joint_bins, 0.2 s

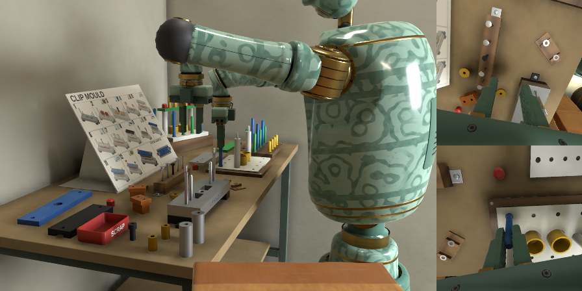R joints 93 21 -89 98 119 -109 92, 474 -50 911, 0 0 -100, 35 -94 0, 11. L joints 115 39 -101 111 132 -102 21, 460 157 991, 1 0 -100, -99 -17 -1, 34. Torso joints 278. Base. Camera -177 1209 1198, 45 -87 -20, -88 -47 1

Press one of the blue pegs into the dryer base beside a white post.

131 128 128 130 130 127 130 55 129 128 128 129 128 128 129 79 128 128 128 128
